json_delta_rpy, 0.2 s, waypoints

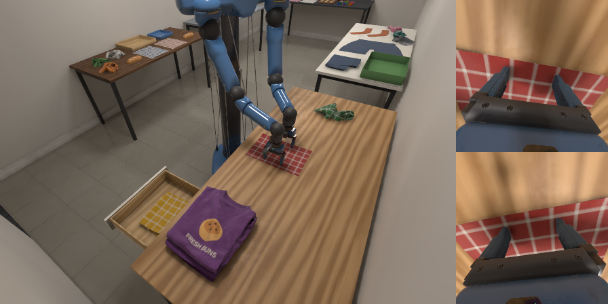R 571 -91 816, 0 0 -100, -88 -48 0, 94. L 488 61 814, 0 0 -100, 87 48 0, 89. Base. Camera 1313 -755 1798, -65 32 -68, 48 88 -4

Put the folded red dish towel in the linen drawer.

{"right": {"position": {"x": 0.1, "y": 0.0, "z": -2.5}, "rotation": {"roll": -0.3, "pitch": -0.3, "yaw": 0.1}}, "left": {"position": {"x": -0.1, "y": 0.1, "z": -4.1}, "rotation": {"roll": 0.2, "pitch": 0.0, "yaw": -0.3}}, "base": {"forward": 0.0, "left": -0.7, "turn_left": 0.0}}
